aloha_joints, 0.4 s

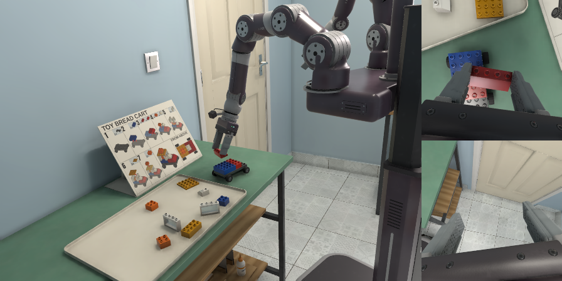R joints 23 6 17 132 119 26 2, 448 -258 383, 67 14 -73, 53 -78 34, 94. L joints 0 56 27 83 -72 25 -36, 476 277 106, 9 40 -91, 96 -27 -2, 62. Torso joints 817. Base. Camera -483 1069 611, 74 -58 -35, -64 -76 -9
[-0.004, 0.973, 0.479, 1.444, -1.261, 0.437, -0.631, 0.66, 0.398, 0.112, 0.303, 2.304, 2.078, 0.459, 0.034, 1.00, 0.817, 0.000, 0.000, 0.000]

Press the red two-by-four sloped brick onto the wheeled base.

[-0.262, 1.061, 0.501, 1.377, -1.056, 0.678, -0.301, 0.56, 0.397, 0.113, 0.302, 2.304, 2.076, 0.459, 0.037, 1.00, 0.817, 0.000, 0.000, 0.000]
